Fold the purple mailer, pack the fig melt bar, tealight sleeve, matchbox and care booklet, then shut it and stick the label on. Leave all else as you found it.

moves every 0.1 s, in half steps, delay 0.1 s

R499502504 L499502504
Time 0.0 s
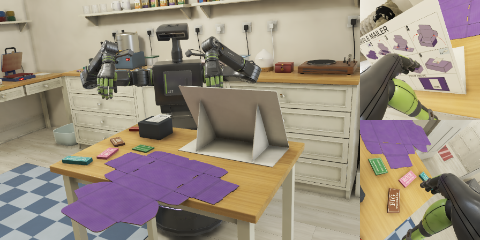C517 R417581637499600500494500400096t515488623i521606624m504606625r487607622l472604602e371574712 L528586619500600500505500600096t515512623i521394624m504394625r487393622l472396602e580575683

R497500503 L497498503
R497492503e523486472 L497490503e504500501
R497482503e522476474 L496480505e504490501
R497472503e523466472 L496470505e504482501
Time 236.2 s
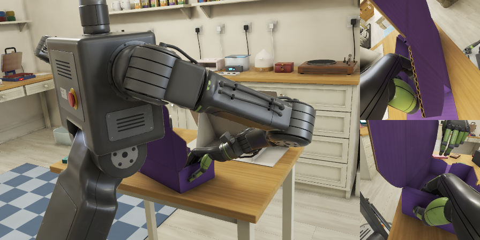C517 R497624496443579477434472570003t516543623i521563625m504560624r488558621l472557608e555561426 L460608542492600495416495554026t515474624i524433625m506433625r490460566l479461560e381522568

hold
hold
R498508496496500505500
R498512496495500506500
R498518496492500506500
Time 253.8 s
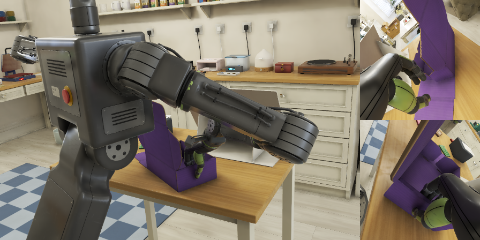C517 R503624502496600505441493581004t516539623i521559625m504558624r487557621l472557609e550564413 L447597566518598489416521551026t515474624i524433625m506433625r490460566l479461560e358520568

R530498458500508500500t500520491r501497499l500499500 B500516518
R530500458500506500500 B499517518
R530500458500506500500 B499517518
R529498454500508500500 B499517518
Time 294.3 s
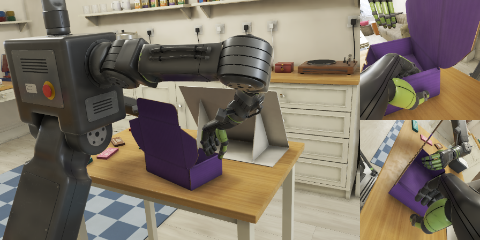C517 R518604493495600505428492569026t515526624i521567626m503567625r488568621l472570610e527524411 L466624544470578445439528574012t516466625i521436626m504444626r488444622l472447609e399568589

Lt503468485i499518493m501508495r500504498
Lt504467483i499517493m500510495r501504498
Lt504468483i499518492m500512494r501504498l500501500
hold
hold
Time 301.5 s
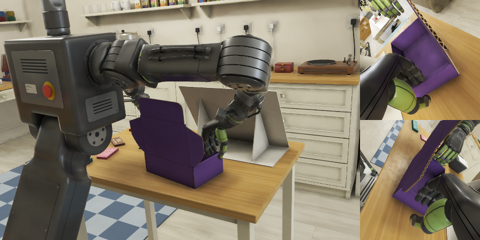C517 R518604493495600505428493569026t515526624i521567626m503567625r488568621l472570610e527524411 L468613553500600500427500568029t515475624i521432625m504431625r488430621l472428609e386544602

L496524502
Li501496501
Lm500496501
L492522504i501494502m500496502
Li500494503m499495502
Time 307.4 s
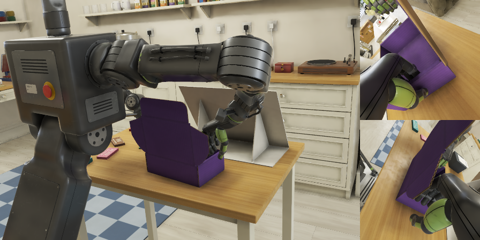C517 R518604493495600505428492569026t515526624i521567626m503567625r488568621l472570610e527524411 L471624548504600495427506568004t516462623i521443625m504442624r487443621l473444609e388553599

Le479550482
L497498500t501480492i499514495l501501500e475558477
Le479560472
Lt500481492e482558469
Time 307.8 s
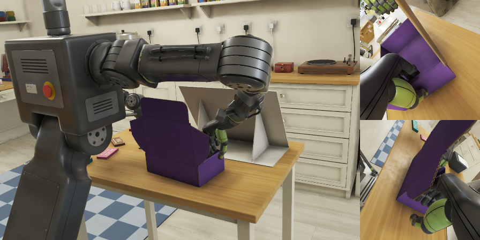C517 R518604493495600505428493569026t515526624i521567626m503567625r488568621l472570610e527524411 L471624548504600495427507568004t516462623i521442625m504442624r487443621l472443609e384563596

Lm500502499e486556464
Lt500482493i499513495e488554461
Le489554457
L499500502501500498500t500483493e493554455
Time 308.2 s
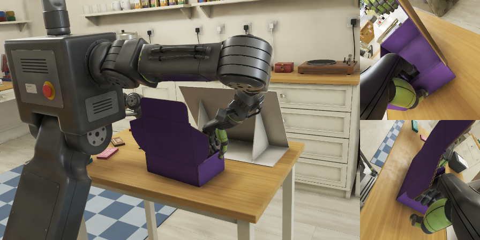C517 R518604493495600505428492569026t515526624i521567626m503567625r488568621l472570610e527524411 L471624548504600495427507568005t516462623i520443626m504442624r487443621l472444609e380575588

L499498502e496552452
Le498538462
hold
hold
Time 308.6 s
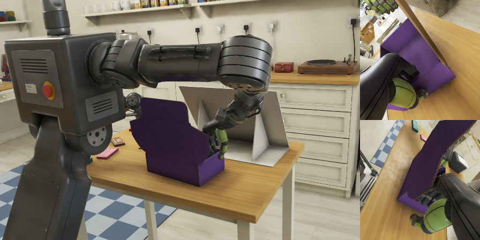C517 R518604493495600505428492569026t515526624i521567626m503567625r488568621l472570610e527524411 L471624548505600495427507568005t515462623i520443626m504442624r487443621l472444609e379585579

hold
hold
R497498500 L499498502 B499499502
L500498506500502500500 B497498504
R499498502500502500500 L503498505 B495497505
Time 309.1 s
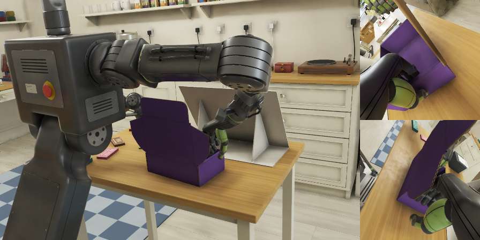C517 R518604493495600505428493569026t515526624i521567626m503567625r488568621l472570610e527524411 L471624548505600495427507568005t515462623i520443626m504442624r487443621l472444609e379585578

R497498503500504500500 L505498507500502500500 B494495506
R497496503500504500500 L505498509500504500500 B493494508
R499496504500504500500 L507498511501504498500 B493494510
R499498507500504500500 L507498514501504498500 B492493511
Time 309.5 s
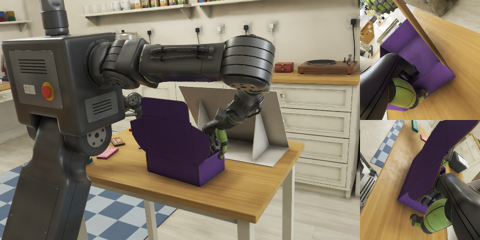C517 R518604493494600505428492569026t515526624i521567626m503567625r488568621l472570610e529524410 L471624548505600495427507568005t515462623i520443626m504442624r487443621l473444609e379585575

R498498509500504500500 L507498516500504500500 B491492511
R499498507500506500500 L509498518500504500500 B489492512
R499498504500506500500 L508496515500506500500 B489492513
R498496506500506500500 L510498516500506500500 B488491515
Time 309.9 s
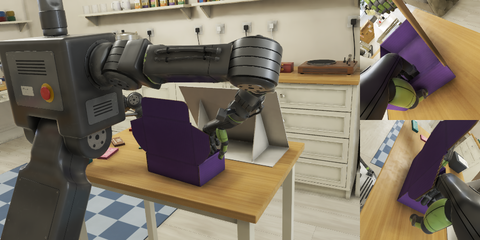C517 R519604493494600505428492569026t515526624i521567626m503567625r488568621l472570610e532525410 L471624548505600495427507568005t515462623i520443626m504442624r487443621l473444609e379583570

R498496509501506498500 L511498517501506498500 B488490515
R499498510501506498500 L513498519501506498500 B488489516
R498498509500506500500 L511498517500506500500 B488490515
R499498510500506500500 L512498520500506500500 B487490516
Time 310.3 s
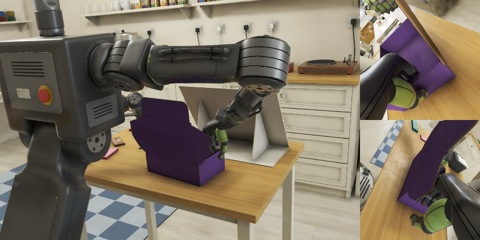C517 R518604493495600505428492569026t515526624i521567626m503567625r488568621l472570610e536525409 L471624548505600495427507568005t515462623i520443626m504442624r487443621l473444609e379582563

R498498509500506500500 L512498520500506500500 B487490516
R496498507500506500500 L510498519500506500500 B487489516
R499498507500506500500 L511496517501506498500t499483493i500514494 B488490515
R499498507500506500500 L511498517501506498500 B488490514
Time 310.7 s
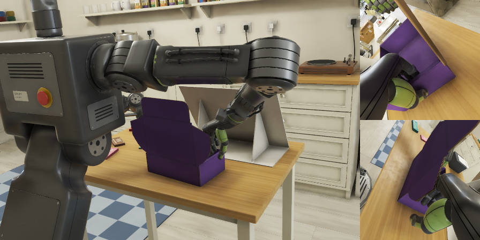C517 R518604493494600505428492569026t515526624i521567626m503567625r488568621l472570610e540526408 L471624548505600495427507568005t515462623i520443626m504442624r487443621l473444609e380580555

R499498507500506500500 L510498516500506500500 B489491514
R499496507500506500500 L509498518500506500500 B489492513
R498496506500506500500 L508498515500506500500 B490492512
R496496507 L507498514500504500500t499481493i499514494r501502499l499501500 B491492511
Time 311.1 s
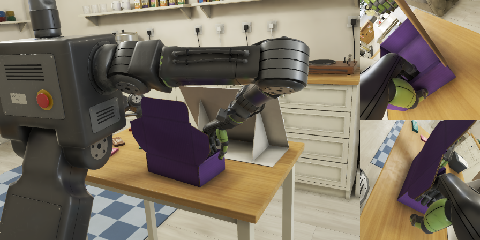C517 R519604493494600505428492569026t515526624i521567626m503567625r488568621l472570610e544526408 L471624548505600495427507568005t515462623i521443625m504442624r487443621l473444609e382578548

R499498504501504498500 L507496511501504498500 B492493510
R500498506 L507496511501504498500 B493495509
R497498503498502499500 L504498508 B494496507
R497498503498502499500 L502498507500502500500t500482493l501500500 B495496506
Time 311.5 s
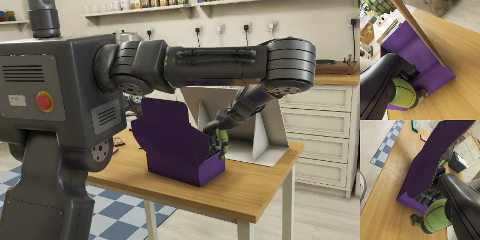C517 R519604492495600505428492569026t515526624i521567626m503567625r488568621l472570610e546527408 L472624548505600495427507568005t515462624i520443625m504442624r488443621l472444610e384577543

R496498502500502500500 L500498506 B496497505
Lt499483493r500501500 B498498503
hold
hold
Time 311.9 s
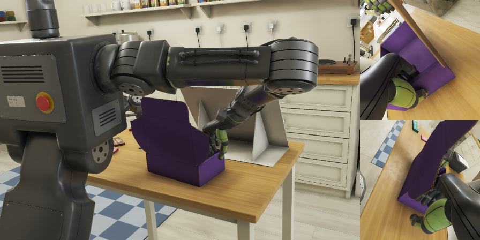C517 R519604492495600505428493569026t515526624i521567626m503567625r488568621l472570610e548527408 L471624548505600495427507568005t515462624i520443625m504442624r488443621l472443610e385576541

hold
hold
hold
R496496502 L494496500
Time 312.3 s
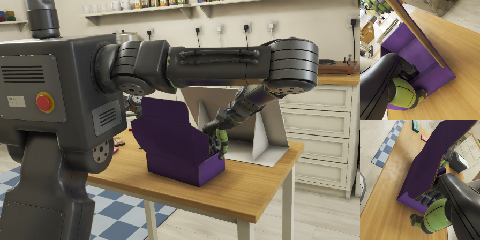C517 R519604492495600505428493569026t515526624i521567626m503567625r488568621l472570610e548527408 L471624548505600495427507568005t515462624i520443625m504442624r488443621l472443610e385576541

R495496506 L492496501500498500500t500483493r500503499
R495496506500498500500 L492496501
hold
hold
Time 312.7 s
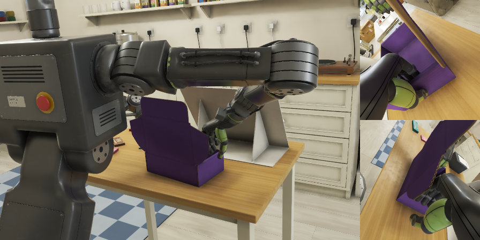C517 R518604493494600505428493569026t515526624i521567626m503567625r488568621l472570610e548528408 L470624548505600495426507567005t515462624i520443625m504442624r488443621l472443610e384577541

hold
R509480489503506500500 L492496491501490498500
R522460480506512502500 L486496483501480498500
R532442472508514506500 L478498476500472500500t500481492l500501499
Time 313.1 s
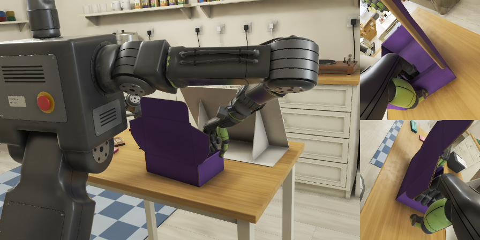C517 R520601492494600506430492571026t515526624i521567626m503567625r488568621l472570610e547526407 L470624547505600496423507564005t515462624i520443625m504442624r488443621l472443610e382577541

R535436467508516506500 L478498474500466500500
R538432467508518506500 L479498469498464499500
R537436468508518506500 L482498469498464499500
R536444473508516506500 L483498470500464500500t501480492
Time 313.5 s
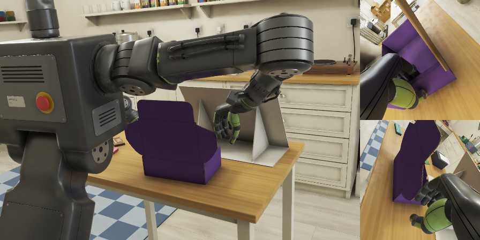C517 R528588486491599513440484578026t515526624i521567626m503567625r488568621l472570610e541516395 L465624541506600497410507543005t515462623i520443625m504442624r487443621l472443609e371582537

R528454476506512505500 L486498467500466500500i500514494m500503499
R513472488503506503500 L489498467498466499500
L490498468498464499500
L493498468500464500500
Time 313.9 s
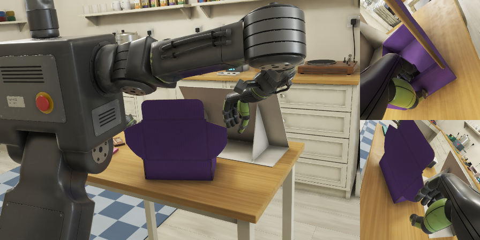C517 R533580482489598518446479582026t515526624i521567626m503567625r488568621l472570610e535512388 L463624534507600499402507518005t515462624i521443625m504443624r487443621l472443609e363586532

L494498466500464500500
R498498499 L497498466500464497500
L500498469500464497500
L503498469500464500500
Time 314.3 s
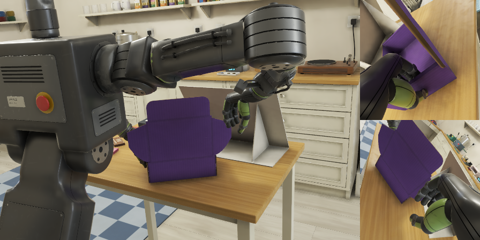C517 R533580482489598517446479582026t515526624i521567626m503567625r488568621l472570610e535512388 L462624527507600501401507491005t515462624i521443625m504443624r488443621l472443609e361592523

L504498470500466500500
L506498468500466500500t500481493r501503499l501501500
L507498470500464500500
L510500472500464500500
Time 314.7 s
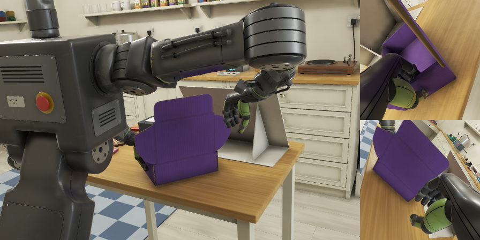C517 R533580482489598517446479582026t515526624i521567626m503567625r488568621l472570610e535512388 L464624520506600502407507465005t515463624i521443625m504443624r488443621l473443609e364599512

L512500473500464500500
L513498475501466498500t500482493i499513495m501502499
L516498474501466498500
L516500477500466500500
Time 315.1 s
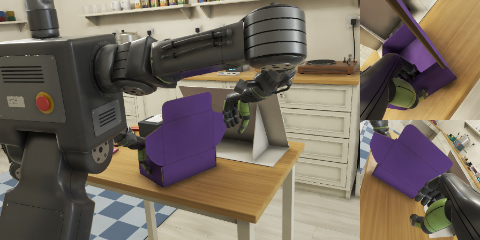C517 R533580482489598517446479582026t515526624i521567626m503567625r488568621l472570610e535512388 L467624515506600504419507442005t515462624i522443625m504443624r488443621l473443609e371603500

L520500480500466500500t500483494
L517500483500470500500e541502464
L513500485500476500500t500488495i499510496m500501499r500502499
L506498492500486500500t500496499i500503499m500501500r500501500l500501500
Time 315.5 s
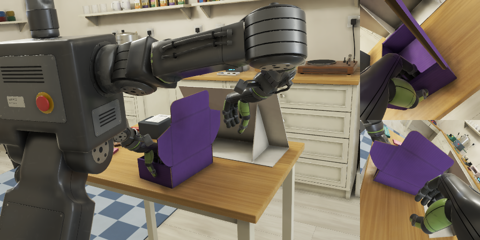C517 R533580482489598517446479582026t515526624i521567626m503567625r488568621l472570610e535512388 L472624510504600505437507423005t515463624i522443625m505442624r488443621l473443609e381605488

L501498498t500501500i500499500m500499500r500499500l500499500
Lt500503500i500496500m500497500r500497500l500497500
Lt500504500i500495500m500494500r500495500
Lt500511500i500489500m500490501r500490500l500489500
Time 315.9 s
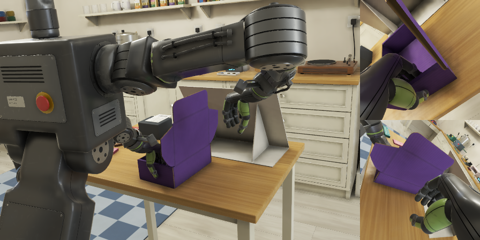C517 R533580482489598517446479582026t515526624i521567626m503567625r488568621l472570610e535512388 L472624510504600505438507422010t515466624i522441625m505440624r488441621l473441609e382605487

Lt500509500i500492500m500493501r500491500l499489500
Lm499496501l500492500
Lt500501500i499499500l500496500
Lr499499500
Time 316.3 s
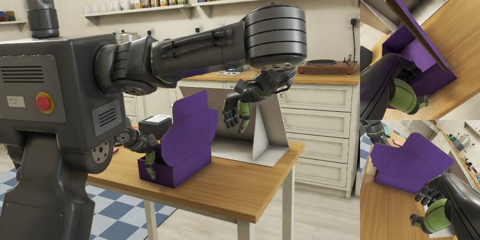C517 R533580482489598517446479582026t515526624i521567626m503567625r488568621l472570610e535512388 L472624510504600505438507422028t515475624i521432625m504432625r488432622l473430609e382605487

L497494500
L497474500e512498510
L500450500e523492538
L502436504e529486561
L501436514501504498500e528480576
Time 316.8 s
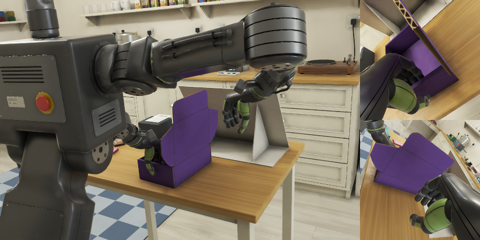C517 R533580482489598517446479582026t515526624i521567626m503567625r488568621l472570610e535512388 L472619510504600505438507422028t515474624i521432625m504432625r487431622l473429609e384604491

L505456541500518497500e509476586
L510476569500528497500e491476582
L514486585498534496500e481476573
L516492587498536496500t500501500m500499500e477474564
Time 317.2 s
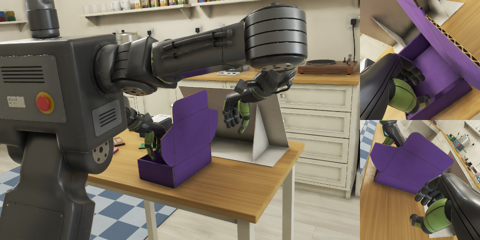C517 R533580482489598517446479582026t515526624i521567626m503567625r488568621l472570610e535512388 L474609518506600505430508429028t515474624i521432625m504432625r487431622l473429609e386600508

L514496583500536494500e477470562
L514496577501536496500e480468559
L512496570501536496500e482468555
L510494563502534494500
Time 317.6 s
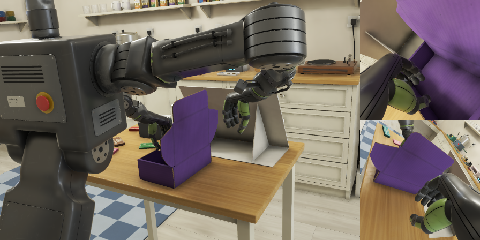C517 R533580482489598517446479582026t515526624i521567626m503567625r488568621l472570610e535512388 L477609536510600502414510451029t515475624i521432625m504431625r487431622l473429609e381593522

L508494556504534495500
L507494548503536497500
L506494539503536497500
L501494533505534497500
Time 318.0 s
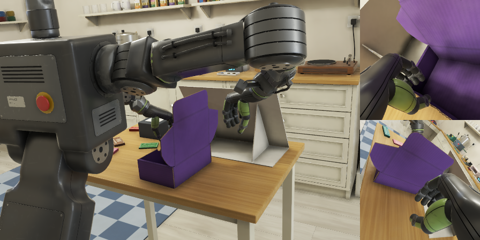C517 R533580482489598517446479582026t515526624i521567626m503567625r488568621l472570610e535512388 L480608548513599501404513476029t515475624i521432625m504431625r487431622l473429609e379586532

L499496520507534498500
L497496510506534500500
L494496500504536501500
L492496494506536502500
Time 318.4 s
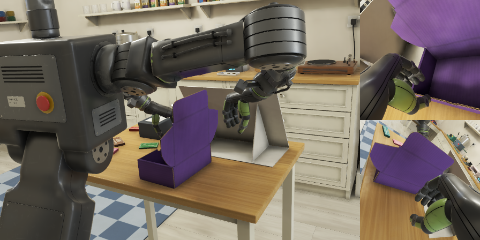C517 R533580482489598517446479582026t515526624i521567626m503567625r488568621l472570610e535512388 L481607554514599501401514502029t515475624i521432625m504431625r487431622l473429609e379580538

L490500487506534502500
L487502481505534504500i500499500r500499500l500499500
L487502481503536505500
L489504483500536506500
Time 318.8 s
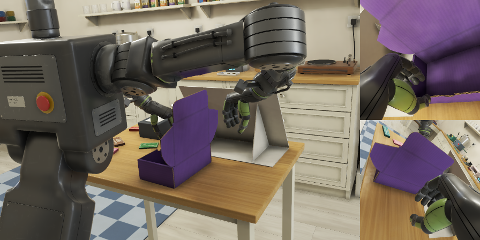C517 R533580482489598517446479582026t515526624i521567626m503567625r488568621l472570610e535512388 L479607551513599501405512528029t515475624i521432625m504431625r487431622l473429609e380577541

L489508485499534507500
L491508492498534506500
L491506498498530506500
L492504501499522504500
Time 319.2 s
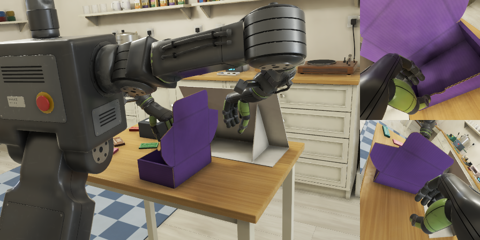C517 R533580482489598517446479582026t515526624i521567626m503567625r488568621l472570610e535512388 L477609548508600498415508553029t515475624i521431625m504431625r487430622l473428609e384574543

L494502500499512502500
hold
hold
L497498497500500500500
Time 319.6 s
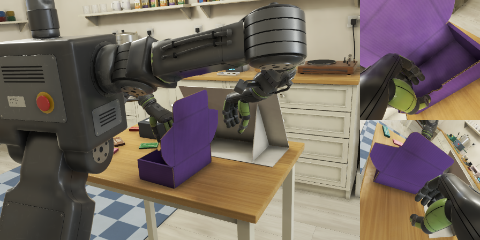C517 R533580482489598517446479582026t515526624i521567626m503567625r488568621l472570610e535512388 L476610549506600496421507561029t515475624i521431625m504431625r487430622l473428609e387573543

hold
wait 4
L488506498500496500500
L481516497500492500500
L486530498
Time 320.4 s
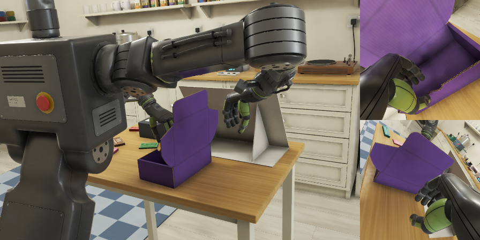C517 R533580482489598517446479582026t515526624i521567626m503567625r488568621l472570610e535512388 L476611548506600496421507561029t515475624i521431625m504431625r487430622l473428609e386573543

L493540499
L498546499
L498544499
L498524499
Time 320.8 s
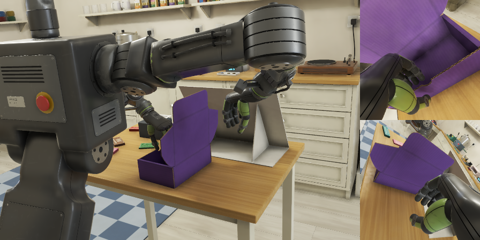C517 R533580482489598517446479582026t515526624i521567626m503567625r488568621l472570610e535512388 L474619548506600496419507559029t515475624i521431625m504431625r487430622l473428609e384577541

L498506499
hold
Lt500495500i500505500m500505500r500505500l500505500
hold
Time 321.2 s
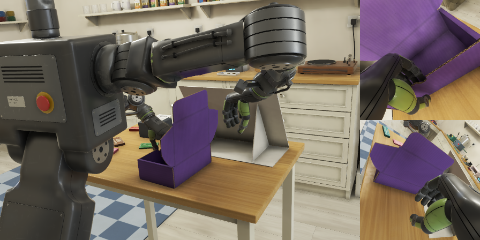C517 R533580482489598517446479582026t515526624i521567626m503567625r488568621l472570610e535512388 L474623548506600496419507559029t515475624i521431625m504431625r487430622l473428609e384578540

Li500505500m500505500r500505500l500505500
Lt500496500i500505500m500505500r500505500l500505500
Li500505500m500505500r500505500l500505500
Lt500496500i500505500m500505500r500505500l500505500
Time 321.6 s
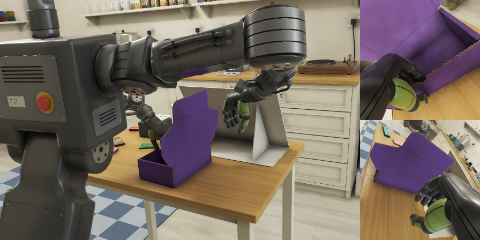C517 R533580482489598517446479582026t515526624i521567626m503567625r488568621l472570610e535512388 L474623548506600496419507559016t515469624i521438625m504438625r487437622l473436609e384578540

Lt500496500i500505500m500505500r500505500l500506500
Lt499496500i500505500m500505500r500505500l500506500
Lt499496500i500505500m500505500r500505500l500506500
Lt500496500i500506500m500505500r500506500l500505500
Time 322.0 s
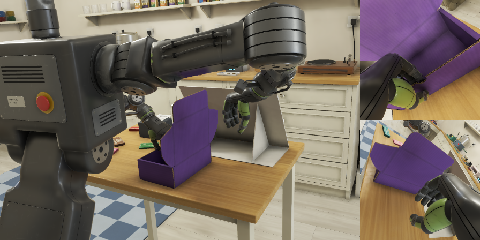C517 R533580482489598517446479582026t515526624i521567626m503567625r488568621l472570610e535512388 L474623548506600496419507559005t515465624i521444626m504445625r487444622l473443610e384578540

Lt500496500m500504500
Lt500499500m500501500r500504500l500503500
Lt501494498i500503499m500501499r501502499l500505500
Lt501488496i500505498m501503498r501503499
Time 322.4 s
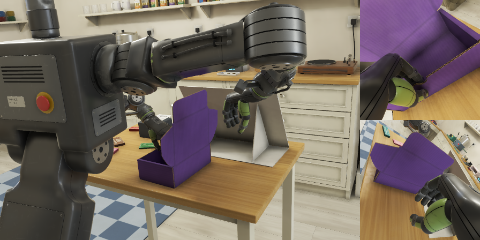C517 R533580482489598517446479582026t515526624i521567626m503567625r488568621l472570610e535512388 L474622548506600496419507559001t515463625i521448626m504447626r487448622l473447610e384578540

Lt502484494i500507497m501504498l500502499
Lr500502499l501502499
Li499508497
Lt501485495m500504498l500501500
